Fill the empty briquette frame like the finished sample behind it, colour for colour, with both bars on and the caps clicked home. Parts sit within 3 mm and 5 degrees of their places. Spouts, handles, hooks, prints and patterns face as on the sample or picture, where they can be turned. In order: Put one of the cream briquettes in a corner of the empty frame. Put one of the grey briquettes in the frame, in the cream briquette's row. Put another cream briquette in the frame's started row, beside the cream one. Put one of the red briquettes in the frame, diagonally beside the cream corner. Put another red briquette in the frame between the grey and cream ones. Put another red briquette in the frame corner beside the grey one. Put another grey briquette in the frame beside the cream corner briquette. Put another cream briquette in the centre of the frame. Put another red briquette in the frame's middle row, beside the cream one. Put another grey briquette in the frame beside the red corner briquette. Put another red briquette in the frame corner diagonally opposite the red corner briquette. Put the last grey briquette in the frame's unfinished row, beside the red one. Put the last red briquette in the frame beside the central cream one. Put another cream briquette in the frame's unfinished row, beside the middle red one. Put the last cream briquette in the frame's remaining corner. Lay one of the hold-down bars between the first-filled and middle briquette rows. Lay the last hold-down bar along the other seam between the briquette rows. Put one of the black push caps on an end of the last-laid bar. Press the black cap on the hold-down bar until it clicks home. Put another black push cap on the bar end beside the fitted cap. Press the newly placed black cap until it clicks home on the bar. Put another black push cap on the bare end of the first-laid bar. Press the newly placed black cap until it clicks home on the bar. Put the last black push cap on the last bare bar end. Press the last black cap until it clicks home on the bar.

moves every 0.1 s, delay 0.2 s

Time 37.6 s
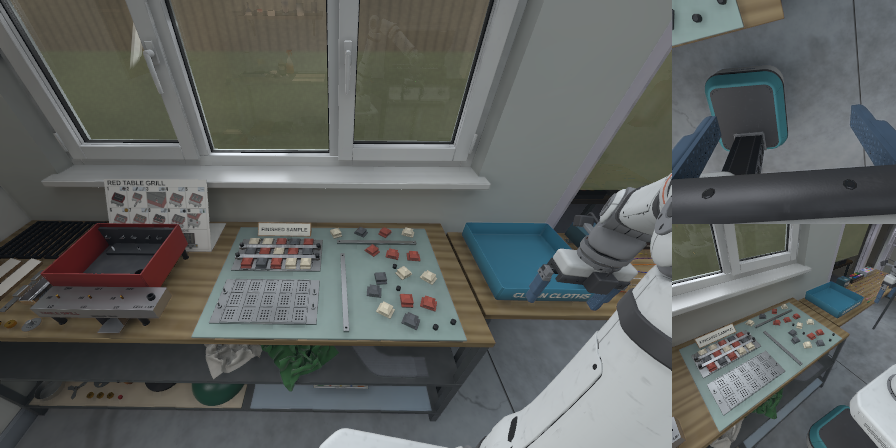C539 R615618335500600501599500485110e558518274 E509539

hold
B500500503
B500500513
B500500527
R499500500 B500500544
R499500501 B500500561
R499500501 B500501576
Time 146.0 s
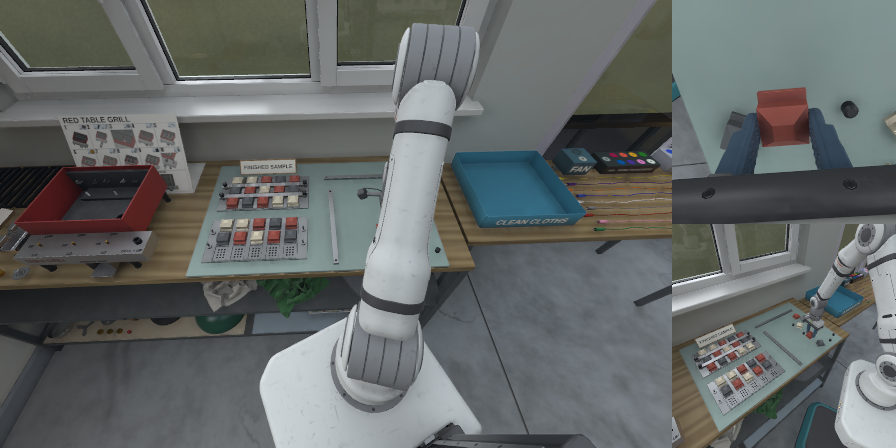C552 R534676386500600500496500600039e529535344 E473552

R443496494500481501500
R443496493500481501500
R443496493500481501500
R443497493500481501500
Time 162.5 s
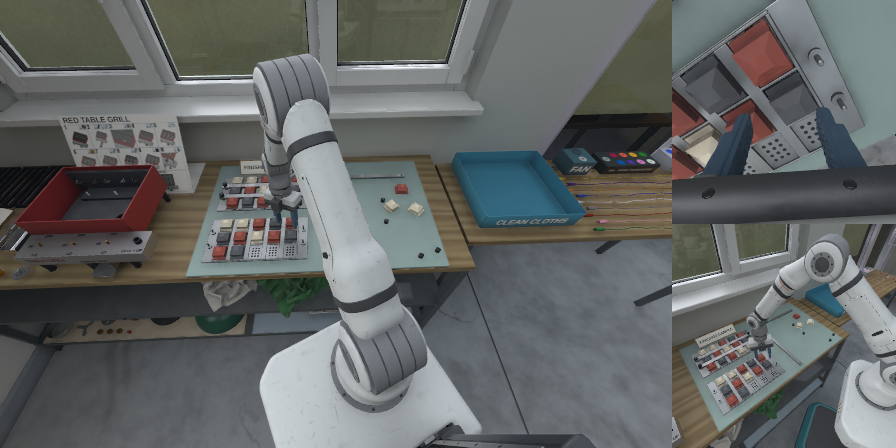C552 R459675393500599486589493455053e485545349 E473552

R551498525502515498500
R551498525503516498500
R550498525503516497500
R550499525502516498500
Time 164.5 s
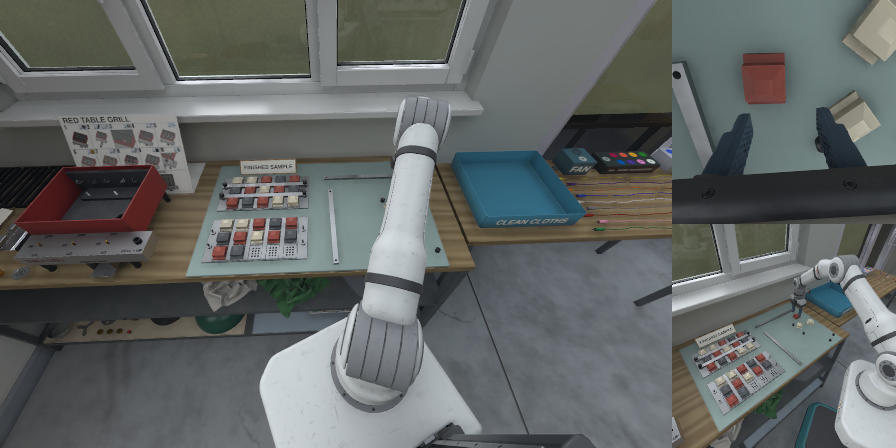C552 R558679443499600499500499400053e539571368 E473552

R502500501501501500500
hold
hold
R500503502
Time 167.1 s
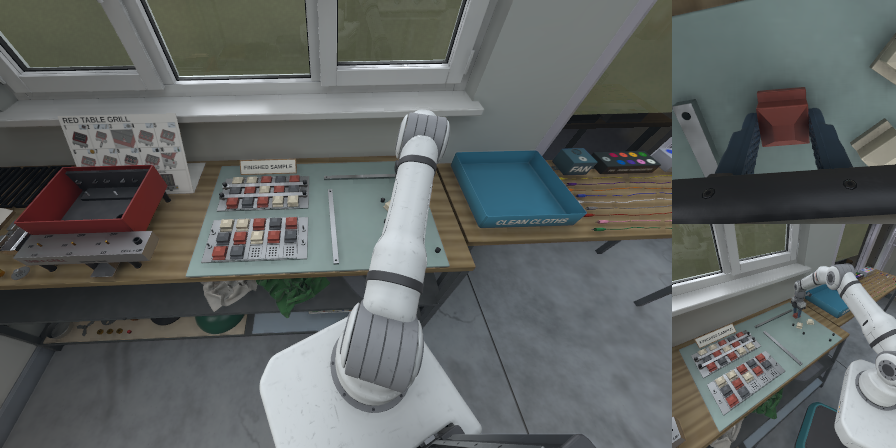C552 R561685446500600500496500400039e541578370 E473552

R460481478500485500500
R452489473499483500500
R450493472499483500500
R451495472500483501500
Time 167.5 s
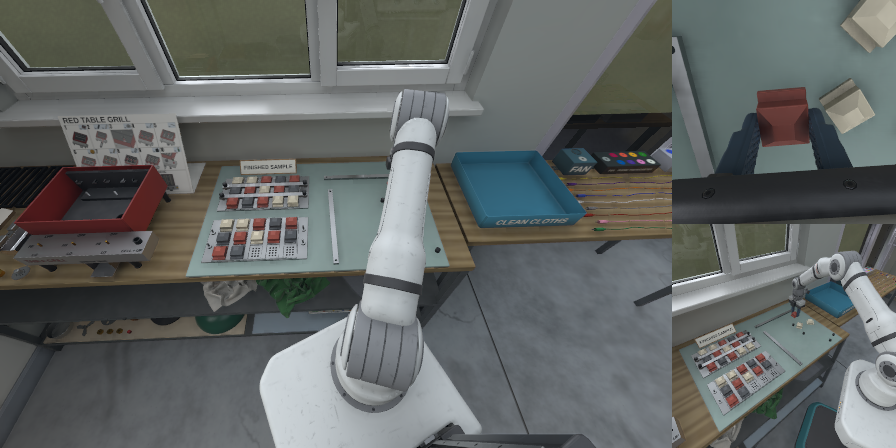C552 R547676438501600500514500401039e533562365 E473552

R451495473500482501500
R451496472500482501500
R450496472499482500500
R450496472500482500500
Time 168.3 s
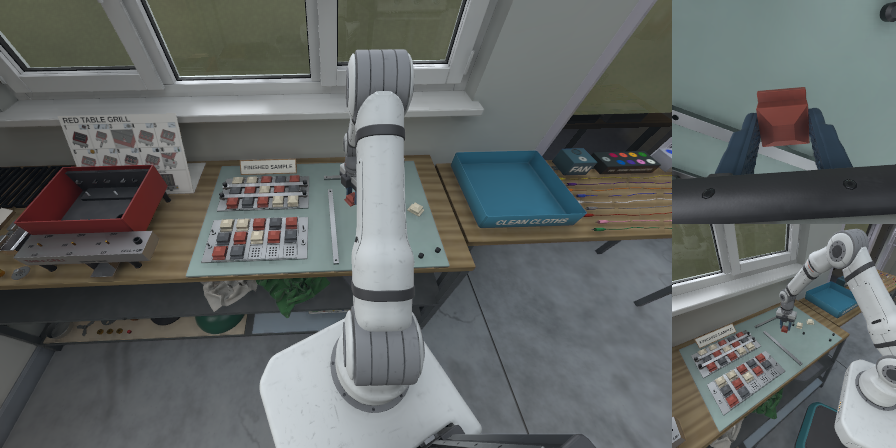C552 R506673415500600501561500420039e510544354 E473552

R450498472500482500500
R450499472500482500500
R451500472500482500500
R451500473500483501500
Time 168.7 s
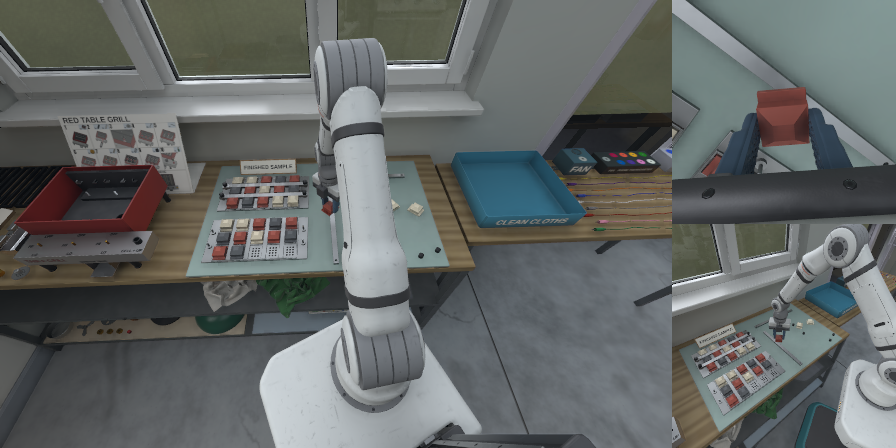C552 R485673403500600500579500438039e499540349 E473552

R451501473500483501500
R450502472500482500500
R450503473500482500500
R451504472499482501500
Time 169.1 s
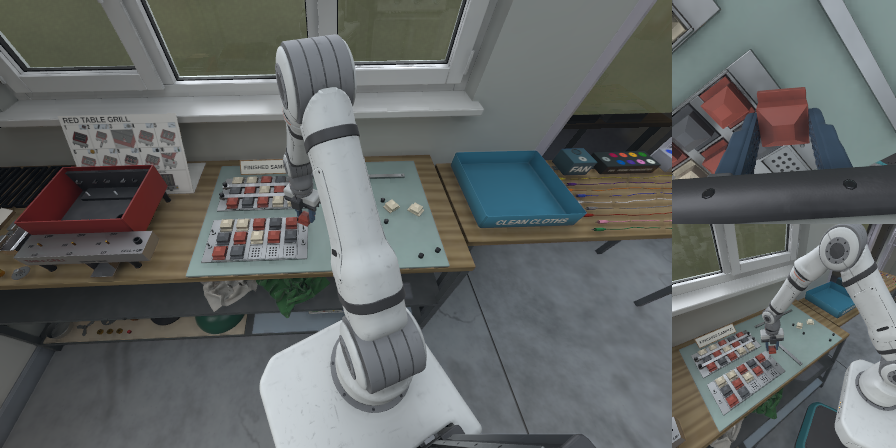C552 R465674392500600501592500460039e487539343 E473552

R451505472499483501500
R451506473500483500500
R451506474500483500500
R457506476500484501500
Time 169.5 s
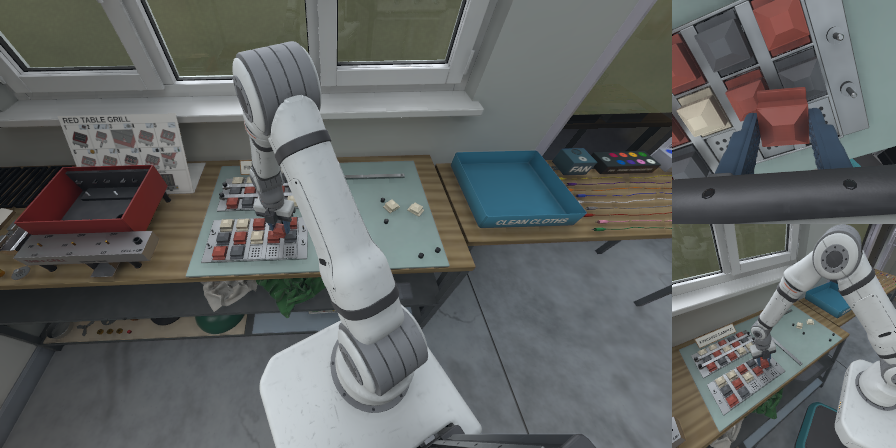C552 R445676380500600500599500484039e474540338 E473552

R464505480500487501500
R475503486500491501500
R484502491500494500500
R493501496
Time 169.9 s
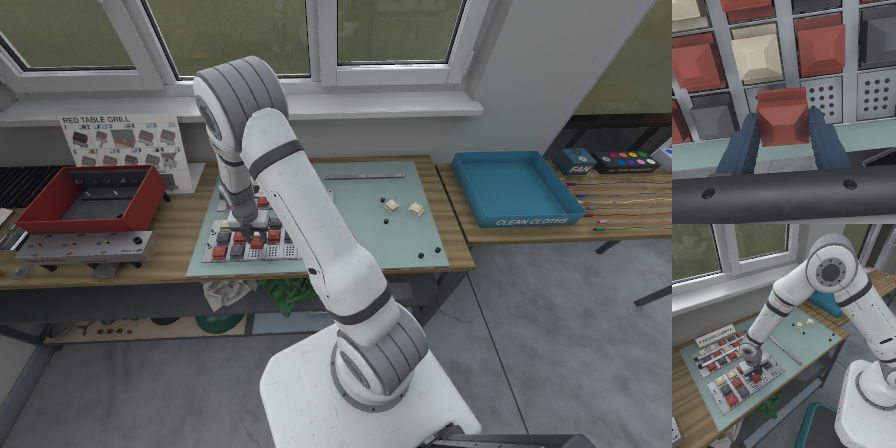C552 R430678372500600501600500503039e465542334 E473552

hold
hold
hold
hold
R500503500
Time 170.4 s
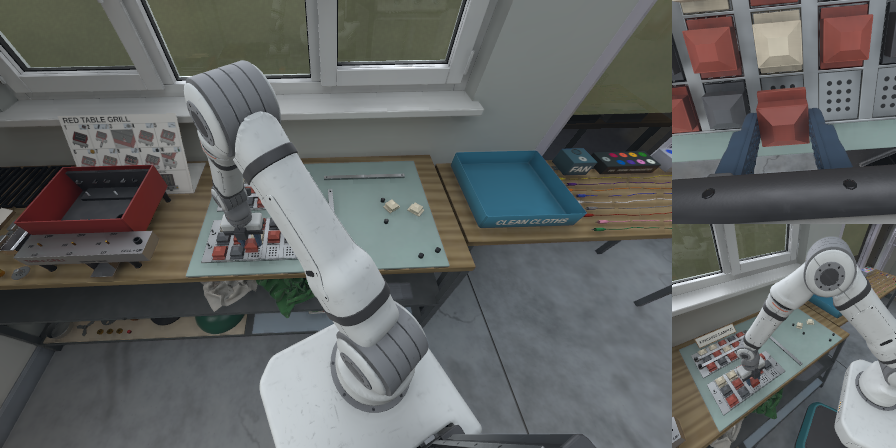C552 R428678370500600501600500506039e464543333 E473552

R500508499
R500514499
R500517500
R501517500
R500513500
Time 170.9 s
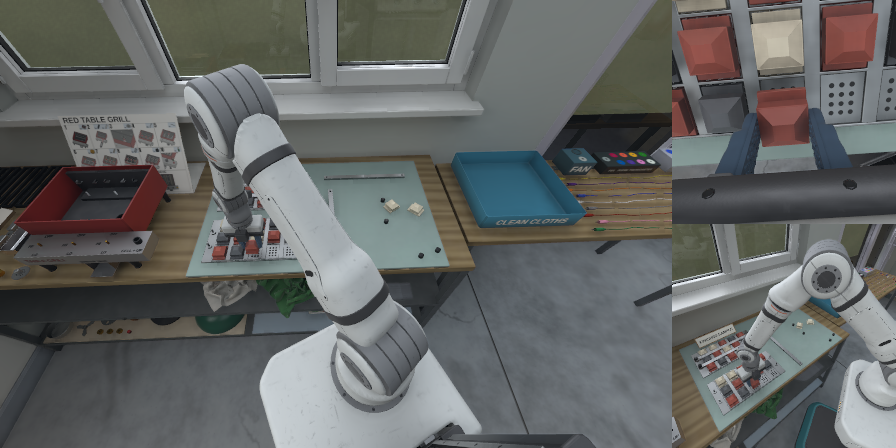C552 R428682370500600501600500506039e462546335 E473552

R500509499
R500505500
hold
R501501500500500500510
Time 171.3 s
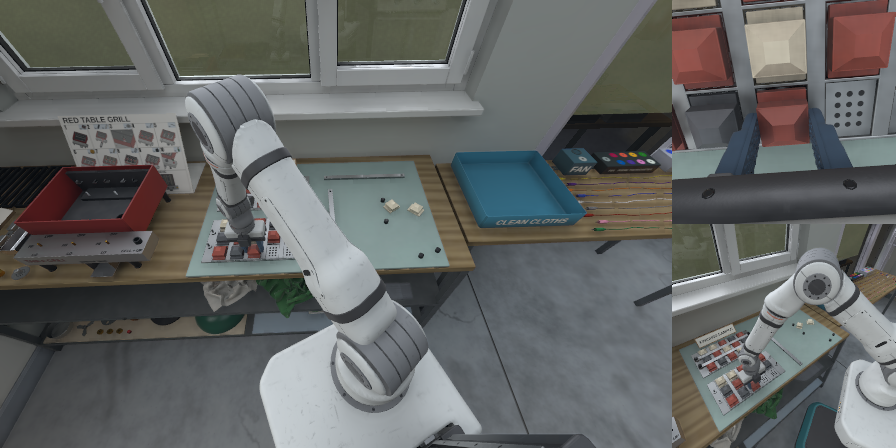C552 R428687370500600501600500506039e461549336 E473552

R500500499500500500508
hold
R500500500
hold
hold
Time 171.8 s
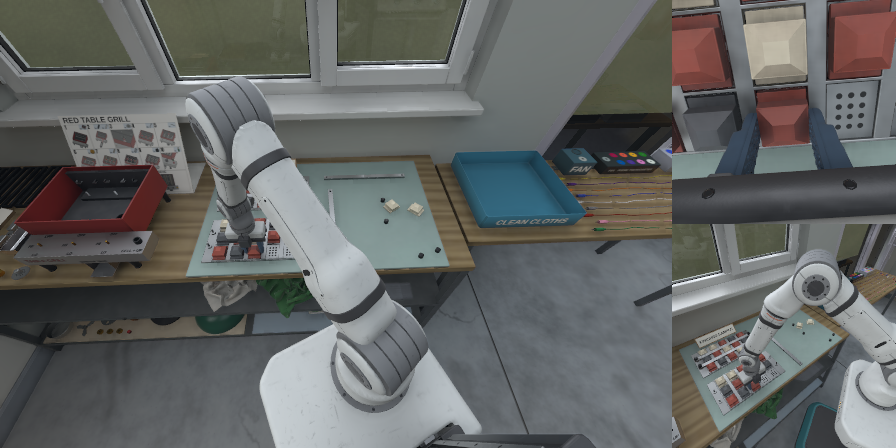C552 R428688370500600501600500506039e460549337 E473552

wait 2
R500494500
R502487500
R512480503500498500500
R524476508500496500500
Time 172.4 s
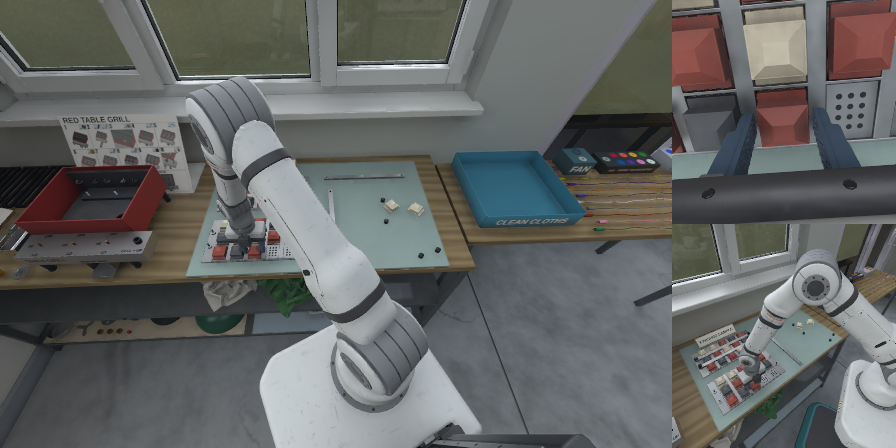C552 R428687370500600501600500506047e461547336 E473552

R539480513500493500500
R549487516500492500500
R555493517499491500500
R556495518500491500506
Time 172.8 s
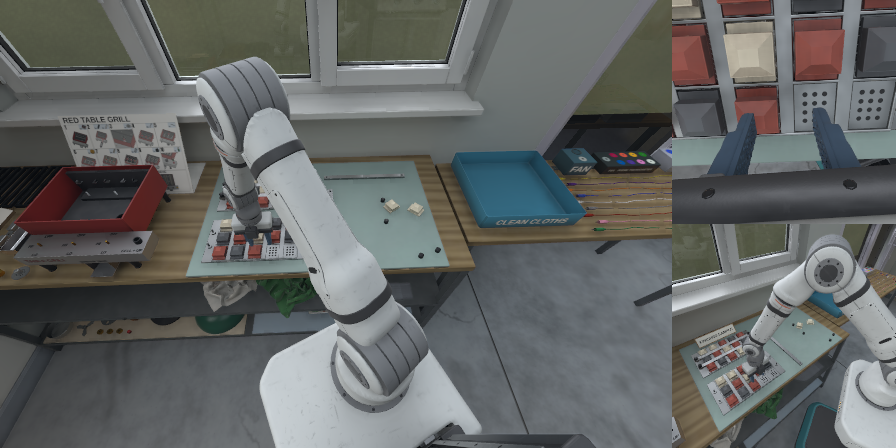C552 R439678374499600501599500513047e472540337 E473552

R557496518500490500500
R556496518500490499500
R556496518500491499500
R556496518500491499500
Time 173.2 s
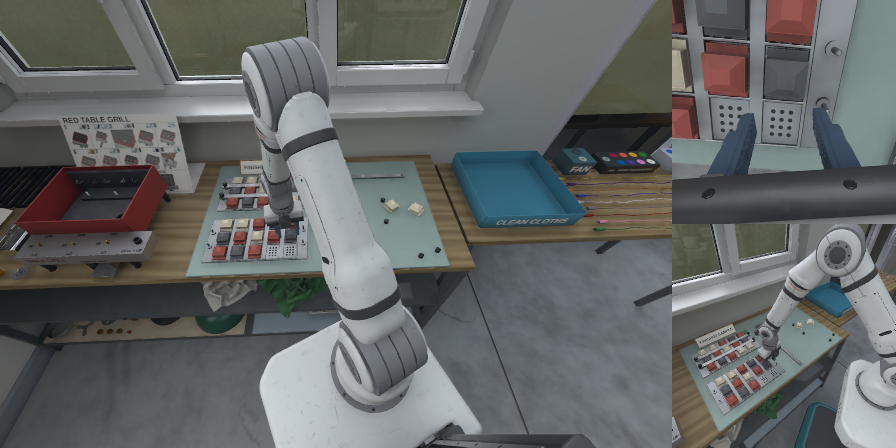C552 R463676382499600500597501526052e486537341 E473552

R556496519500491500500
R556496519500490500500
R556497519500490499500
R556497518500490499500
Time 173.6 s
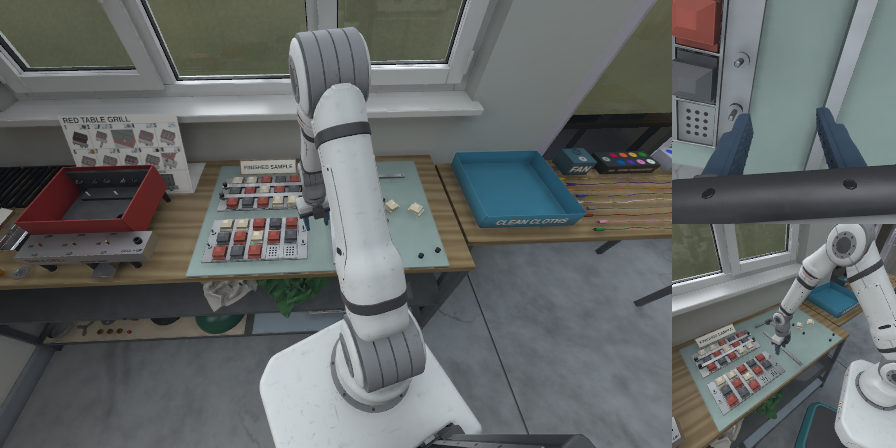C552 R486675390499600500592501538053e500536345 E473552

R556499518500491499500
R556500518501491500500
R556501518500491500500
R556501518500490499500
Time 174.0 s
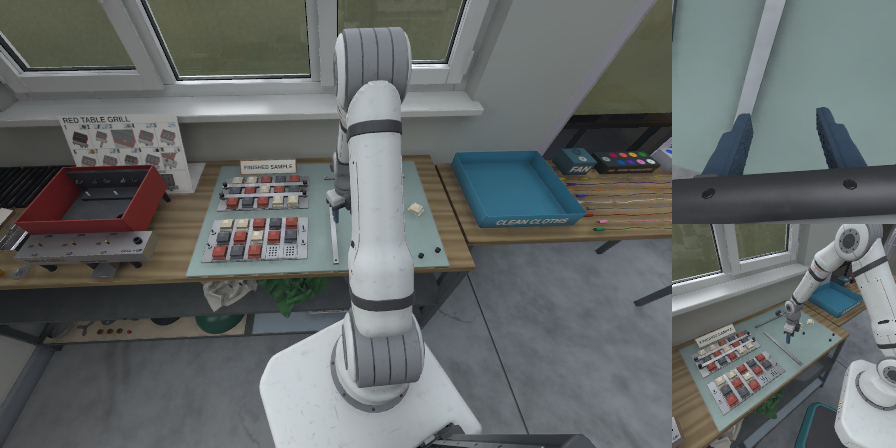C552 R506674397499600500587501549053e510537347 E473552

R556502518500490499500
R556503518500491500500
R556505518500491500500
R556506519501491499500
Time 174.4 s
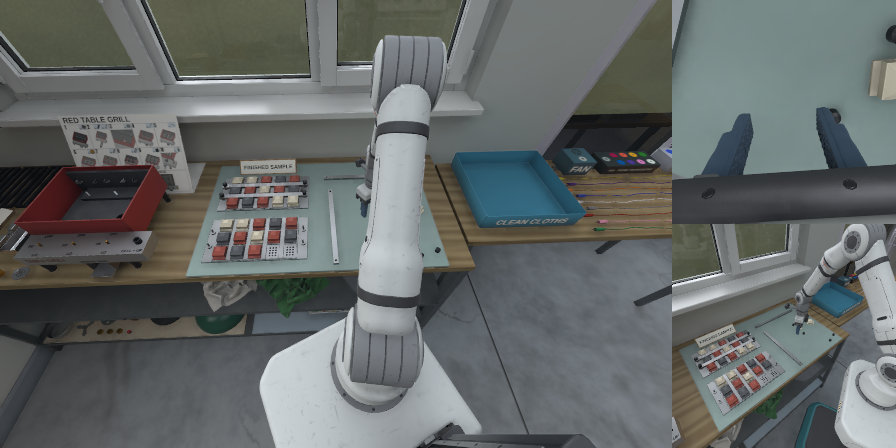C552 R532675405499600500578501562053e527542351 E473552

R556506518501491499500
R555506518500491500500
R550506516500492500500
R542506514500493499500
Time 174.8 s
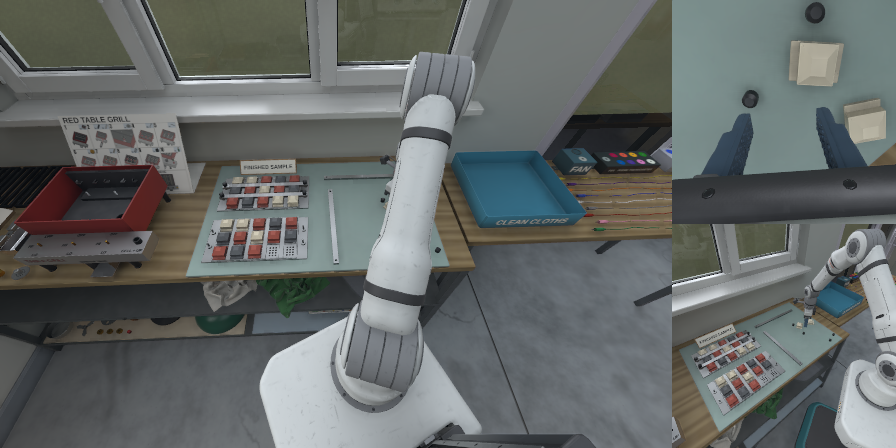C552 R552677412500600500571500571053e537548354 E473552

R529504509500495499500
R519503506500497499500
R509501503501498500500
hold
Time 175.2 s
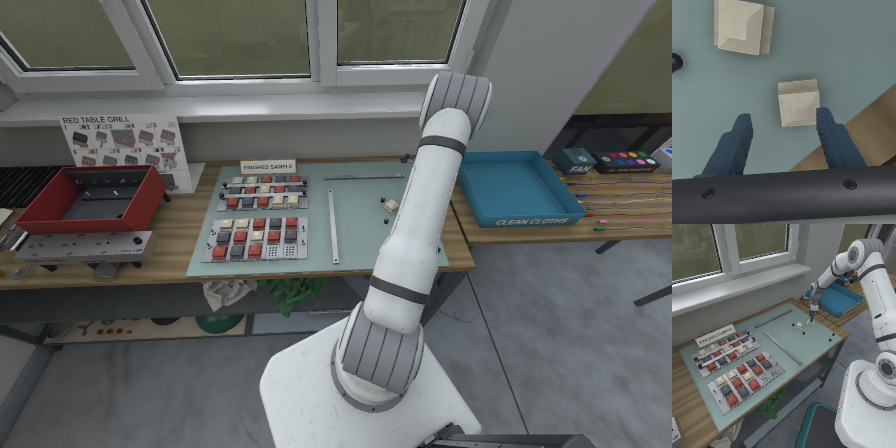C552 R570679418500600500563501578053e547556357 E473552

hold
hold
R500503502
R500507503
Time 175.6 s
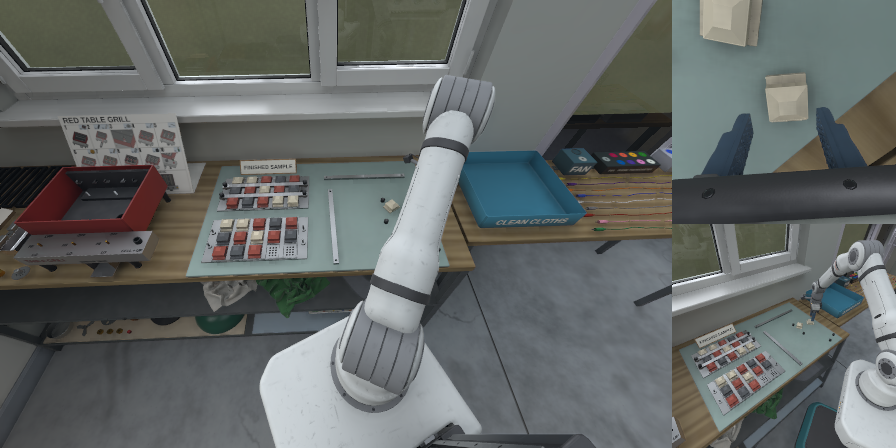C552 R572679419500600500562500579053e548556357 E473552

R500514503
R500519502
R500518500
R500515500
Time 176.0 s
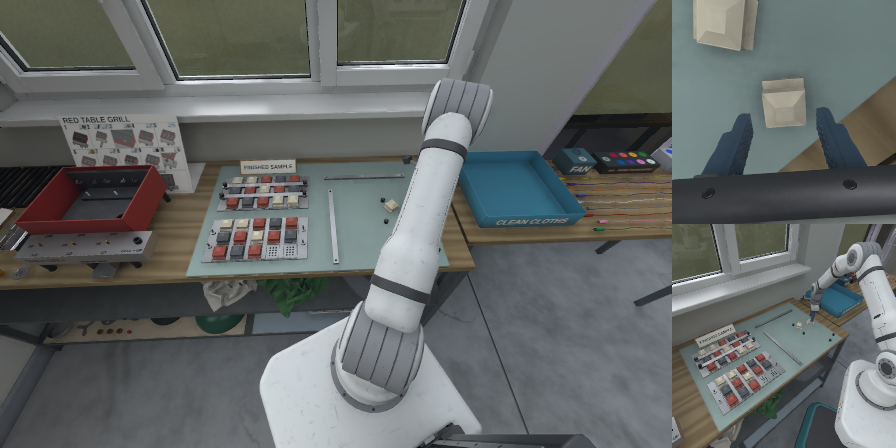C552 R572682420500600500562500579053e548559358 E473552

R500509500500501499500
R500506500
R500503500500500500500
hold
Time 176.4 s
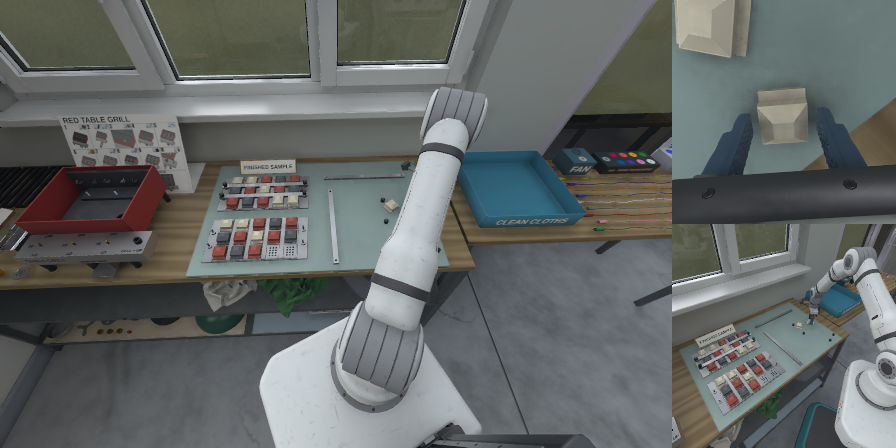C552 R572688420500600500562500578053e549563360 E473552

hold
R500499499500500500478
hold
R500500500
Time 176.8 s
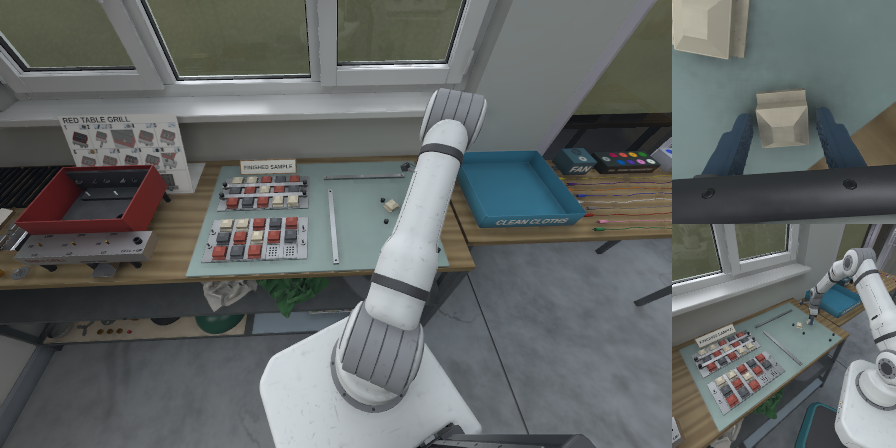C552 R572689420500600500562500578053e549563361 E473552

hold
hold
R500500500
hold
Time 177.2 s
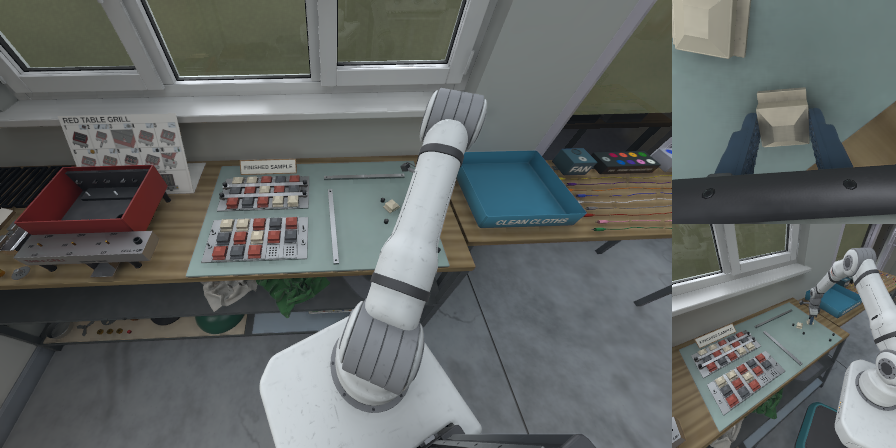C552 R572689420500600500562500578039e549563361 E473552

hold
R500495500
R499488500
R495478498500501500500
R488472495500502500500
R473474490500505500500
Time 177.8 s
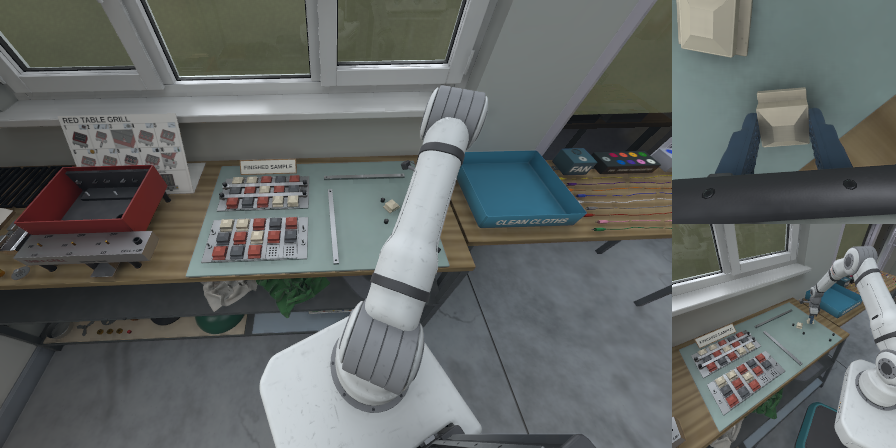C552 R572686420500600500562500578039e548562360 E473552

R458481485500508500500
R450488482500509500500
R448492481499510500500
R448495481499510501500
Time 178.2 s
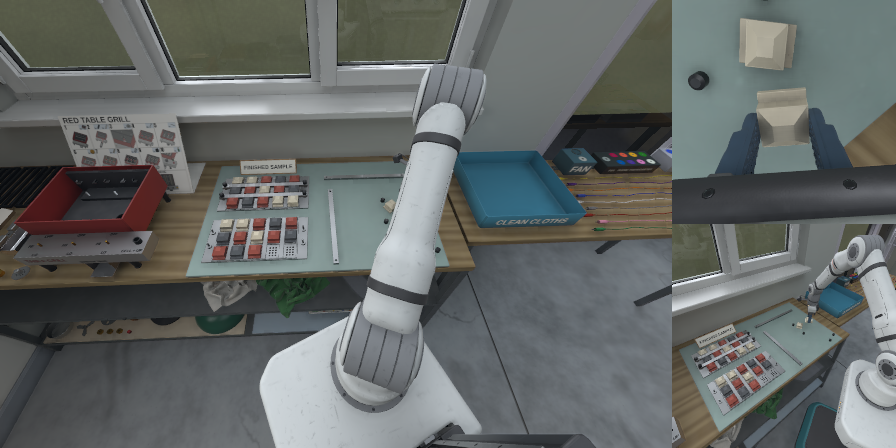C552 R559677415500600501569499573039e542552355 E473552

R448496481500510501500
R448496481500509500500
R448495481500509500500
R448496481500510500500
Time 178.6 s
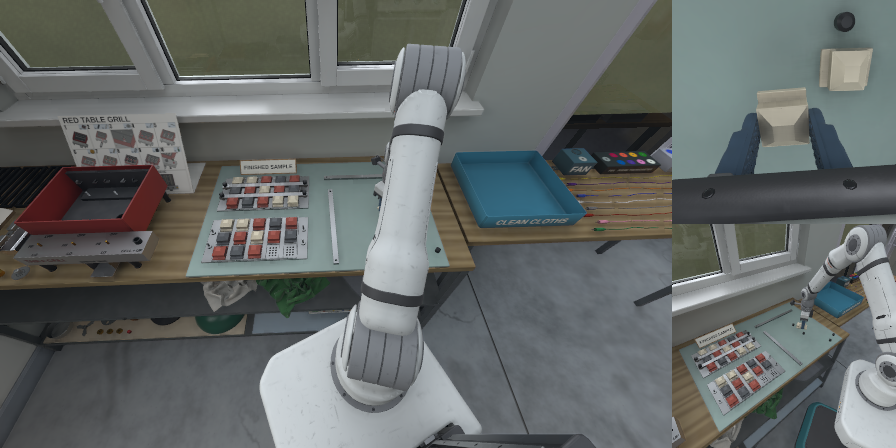C552 R535675406500600500579499561039e527542351 E473552

R448496481500510501500
R448497481500510501500
R448497481500510501500
R448498481500510500500
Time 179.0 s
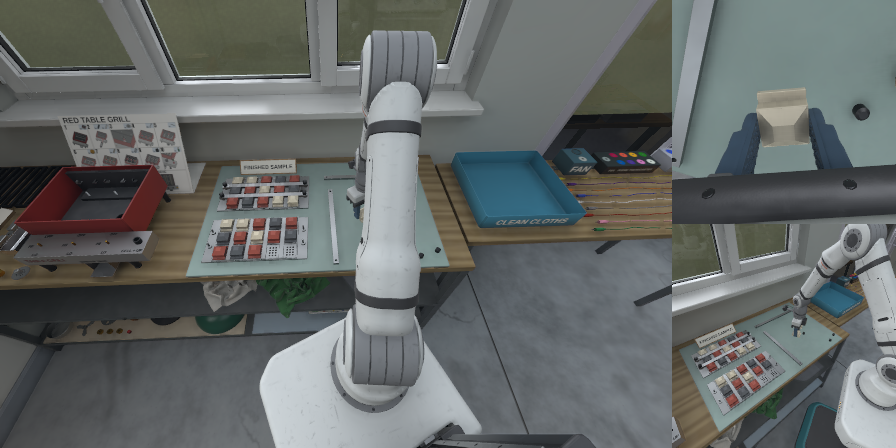C552 R513673398500600501587500549039e515537347 E473552

R448499481500509500500
R448500481499509500500
R448501481499510501500
R448502481500510501500
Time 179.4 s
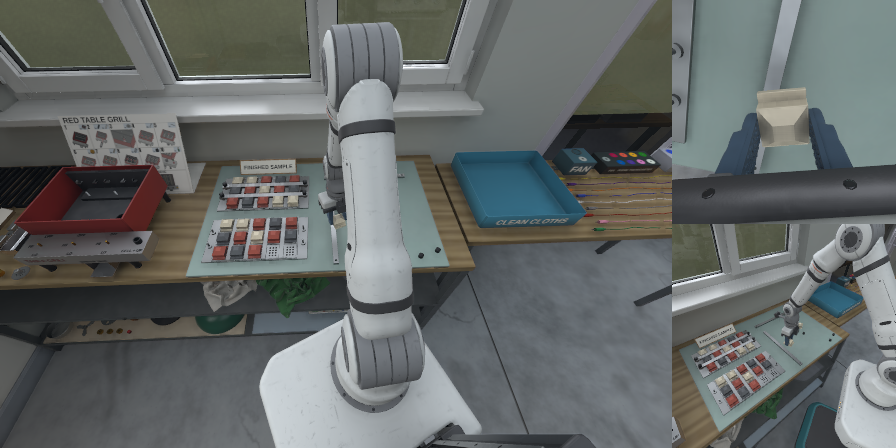C552 R492673390501600500593499537039e502535344 E473552

R448503481500510501500
R448504481500510500500
R448505482500510500500
R448506482500509501500
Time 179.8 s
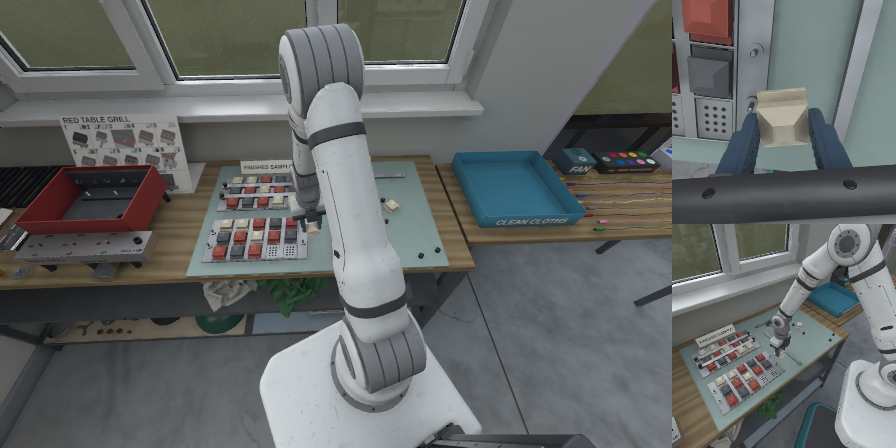C552 R471674382500600500597500523039e489535340 E473552

R450506482500509501500
R456506483500508501500
R463505486500507500500
R474504490500505500500
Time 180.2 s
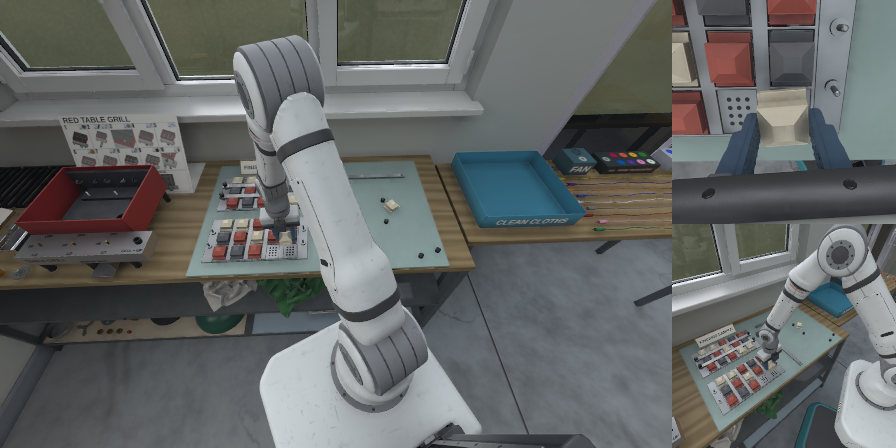C552 R450677374500600500599500510039e476538337 E473552

R484502494500503501500
R492500498
hold
R500500500
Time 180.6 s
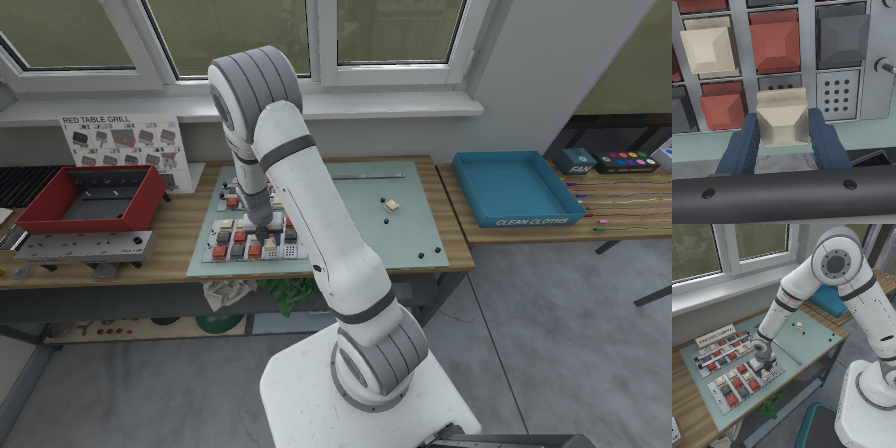C552 R442678371499600500600501505039e471539335 E473552

hold
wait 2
R500503500
R501508500
R501514500
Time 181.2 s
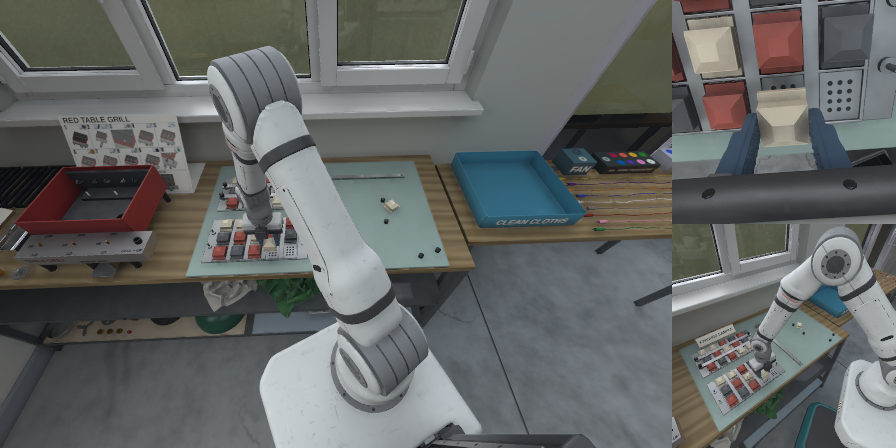C552 R442678371499600500600501505039e471539335 E473552

R500517500500501499500
R500516500
R500513499500500500500
R500509500
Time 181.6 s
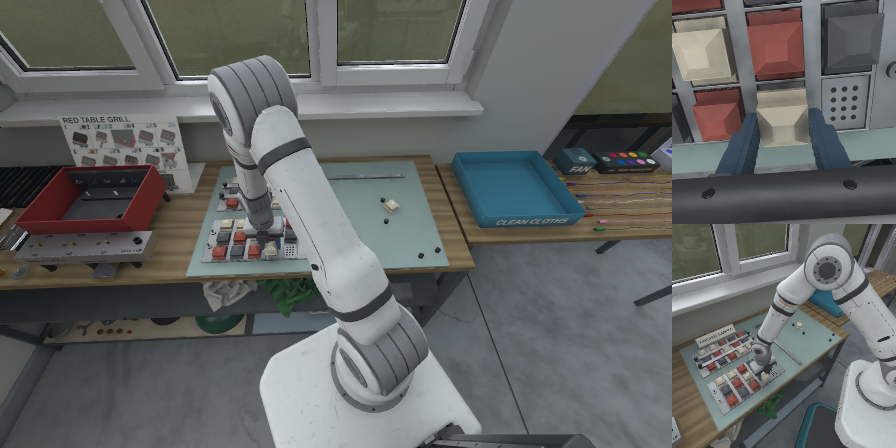C552 R442685371500600500600500505039e469544338 E473552

R500505500
R500502500
R500500500500500500510
R501500500500500500508
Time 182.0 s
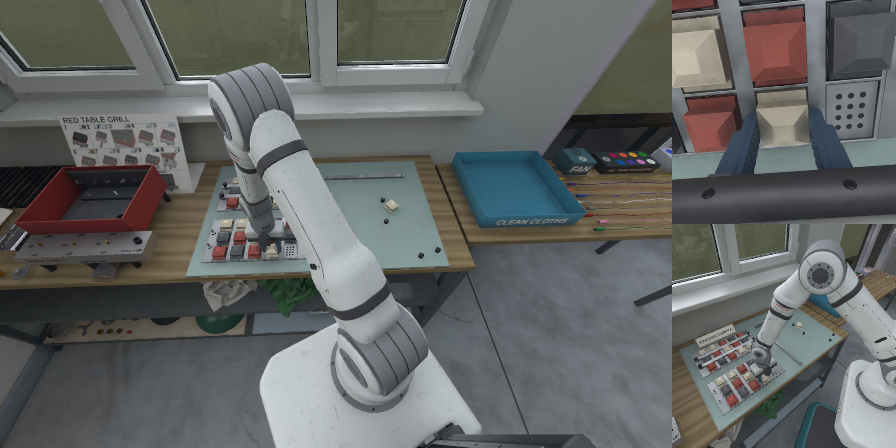C552 R442688371500600500600500505039e468546340 E473552

R500500500
hold
hold
hold
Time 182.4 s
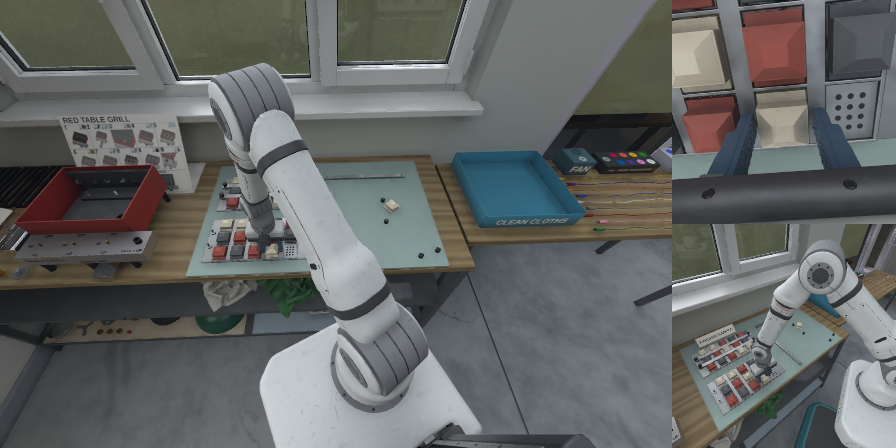C552 R442688371500600500600500505047e468546340 E473552

R500495500
R502489500
R509481504500499500500
R519477508500497500500
R532480515500495500500
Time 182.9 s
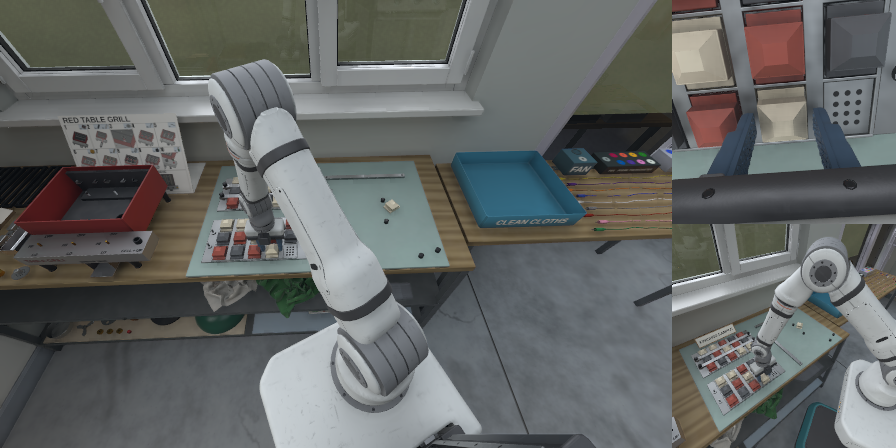C552 R443685371500600500600500505047e469544339 E473552

R543486520500493500500
R549492523500493500500
R551494524500492500500
R550495523500492499500
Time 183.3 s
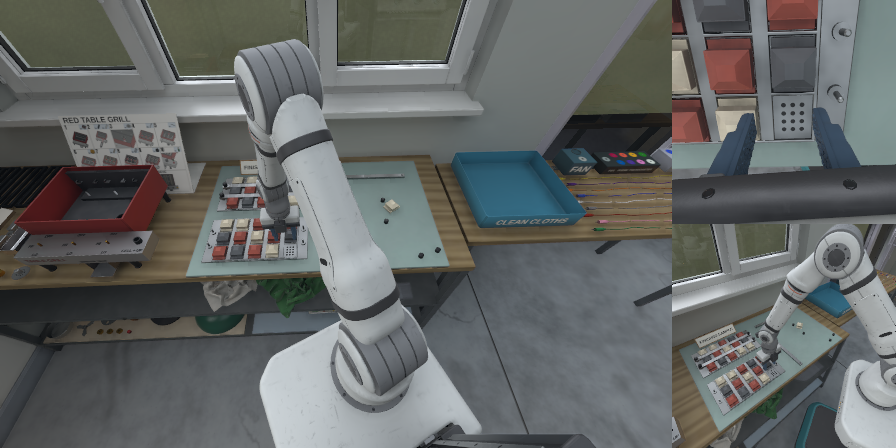C552 R459678379499600500599501514047e482538340 E473552

R550496524500492499500
R550496524500492499500
R551497524500492500500
R551497523500493500500
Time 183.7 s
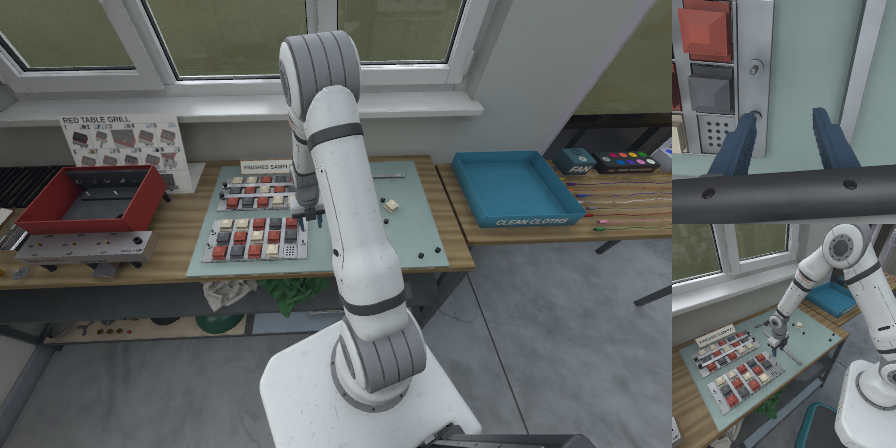C552 R480676390500600500597500525047e495537345 E473552

R550498523500493500500
R550499523500492499500
R550500524500492499500
R551501524501492499500
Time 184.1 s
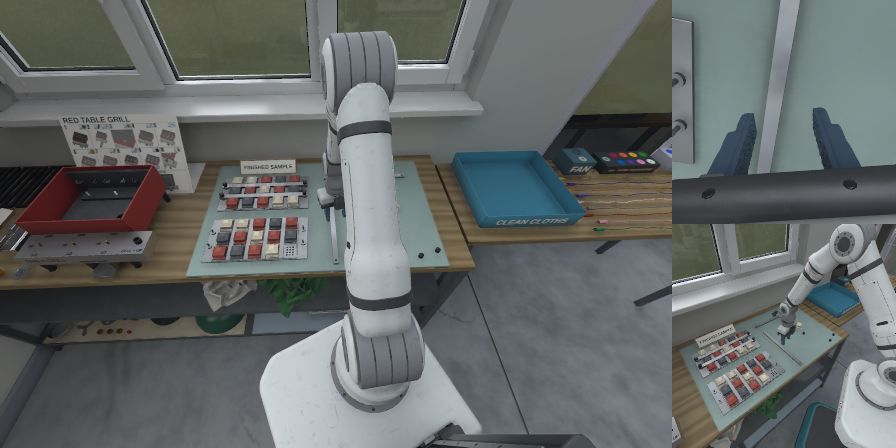C552 R501675399499600500593501536047e508539349 E473552

R551502523500492500500
R550503523500492500500
R550504524500493500500
R550505524501493499500
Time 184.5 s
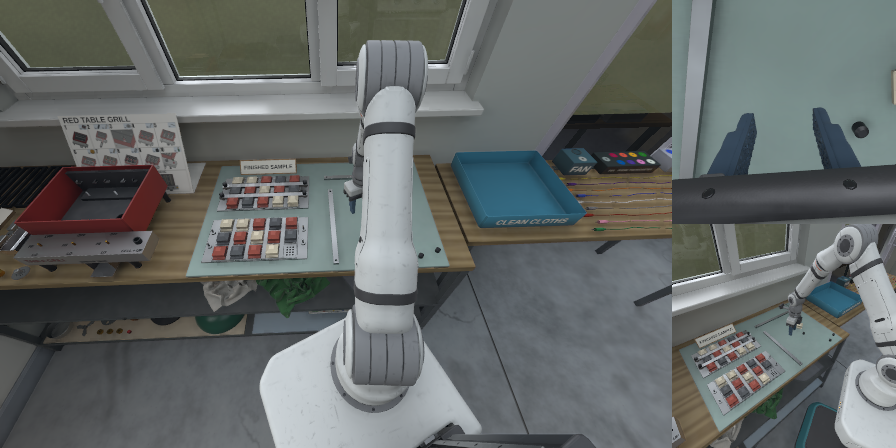C552 R522676409499600500589501546047e520543354 E473552

R549506523501493499500
R543506520500493499500
R536506517500494500500
R525504512500496500500
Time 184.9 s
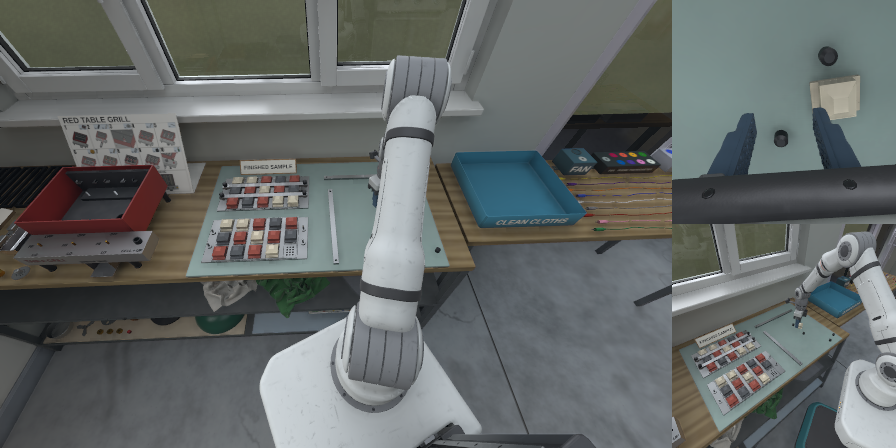C552 R539678418500600500584500554047e528549357 E473552

R516503507500498500500
R507501503
R502500501
hold
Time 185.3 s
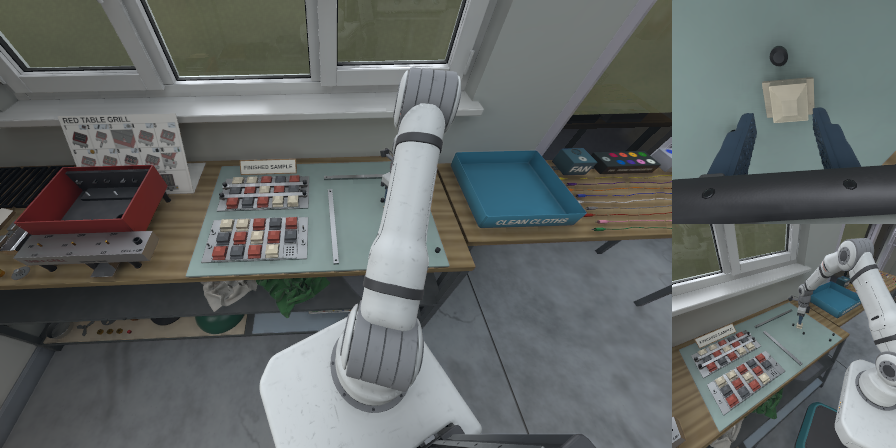C552 R549679423500600500581500559047e535555360 E473552

hold
R500503501
R501508503
R501514503
R500518502
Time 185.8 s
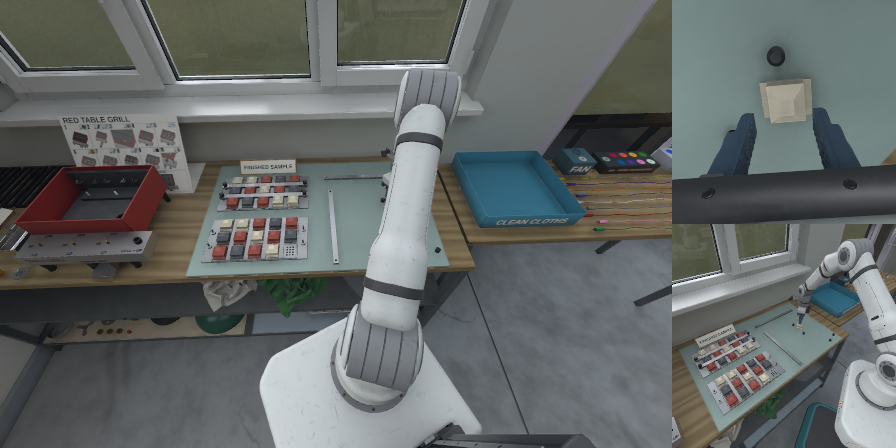C552 R549680423500600500581500558047e535556361 E473552

R500518500
R500515500
R500510500
R500506500
